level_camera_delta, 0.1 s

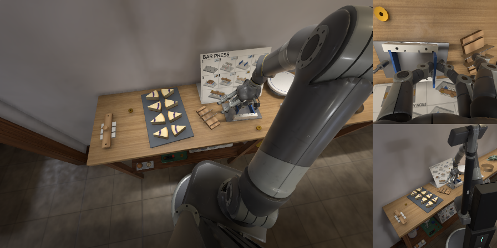R 299 659 467, -12 99 -2, -99 -12 -10, 1, tips 0 -13 175, 30 95 176, 0 11 177, -30 105 172. Base. Camera 754, 0 88 47, 100 0 0

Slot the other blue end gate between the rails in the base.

R500503499500500500499t500506497i500500500m500490496r500502498 B500500500
